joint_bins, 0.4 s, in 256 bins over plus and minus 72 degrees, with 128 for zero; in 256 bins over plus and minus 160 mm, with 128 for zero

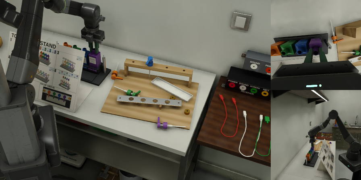R joints 37 44 79 0 56 2, 450 -377 990, 0 0 -100, -64 -77 0, 21. Torso joints 533. Base. Camera -1065 -189 2095, 71 -19 -67, -25 -97 1

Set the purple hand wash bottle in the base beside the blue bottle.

128 129 129 128 126 128 43 128 128 128 128
